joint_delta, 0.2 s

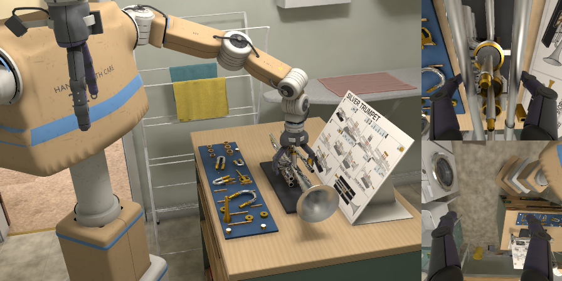R joints 162 27 -124 105 -83 60 27, 296 -262 568, 0 1 -100, -57 82 0, 126, tips 0 -74 146, 0 74 147. L joints 72 31 -113 34 -57 16 -44, 447 450 80, 1 0 -100, 83 56 1, 100, tips 0 59 146, 0 -58 147. Torso joints 718. Base. Camera 728 -716 784, -40 80 -44, 91 42 -6

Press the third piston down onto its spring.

R500497499496499502497500 L486489493481510509499500t500500499i500500500 B500500500
